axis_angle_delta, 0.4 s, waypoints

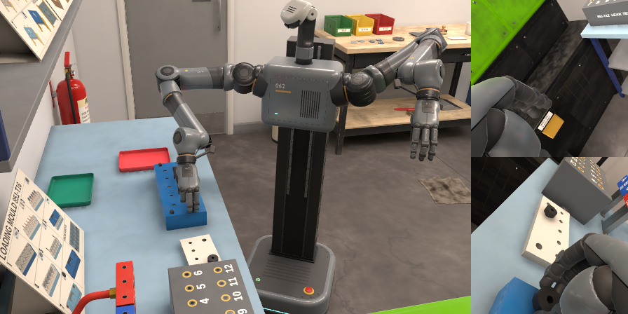R 559 -253 76, 0 -1 -100, 92 39 0, 24, tips 17 27 123, 25 67 124, 6 67 125, -13 42 57. L 424 404 330, -1 0 -100, -100 -7 1, 96, tips 17 13 122, 29 -106 123, 6 -107 125, -18 -107 121. Base. Camera 1756 254 928, -85 -26 -46, -29 96 1

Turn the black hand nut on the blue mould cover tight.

right position: 0.1 0.0 0.0; rotation: 0.01 -0.01 -1.00 43.7; gripper: 0.9; thumb: 0.1 1.1 -0.3; index: 0.0 -0.6 -0.1; middle: 0.0 -0.7 -0.2; ring: 0.0 0.0 0.0
left position: 0.0 0.0 0.0
base: 0.0 0.0 0.0
